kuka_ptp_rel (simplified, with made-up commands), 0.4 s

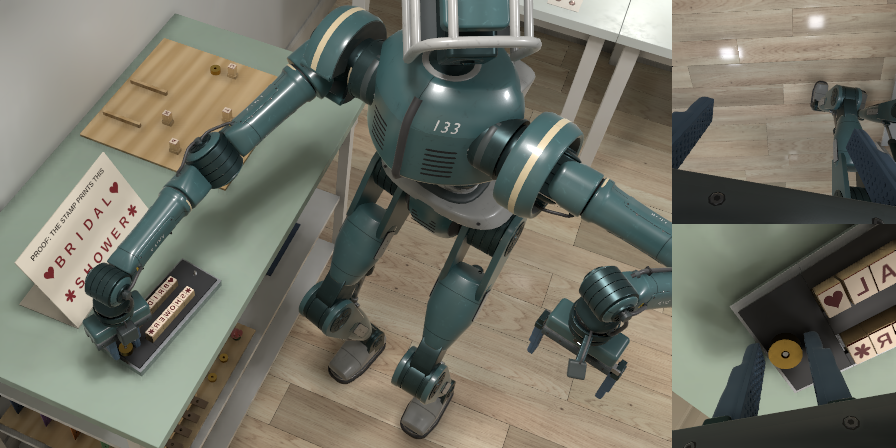R joints 67 13 -51 28 -130 84 111, 634 -250 37, 1 -1 -100, -98 20 -1, 34. L joints -42 84 68 120 100 -115 27, 296 433 302, 0 0 -100, 0 -100 0, 110. Torso joints 381. Base. Camera 1044 499 1456, -50 -35 -79, -63 78 5

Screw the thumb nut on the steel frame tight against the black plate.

R: PTP_REL {A1 -0.44, A2 1.13, A3 -0.82, A4 2.13, A5 1.19, A6 0.26, A7 -49.06}
L: PTP_REL {A1 0.07, A2 0.08, A3 0.08, A4 0.00, A5 0.12, A6 -0.11, A7 0.09}
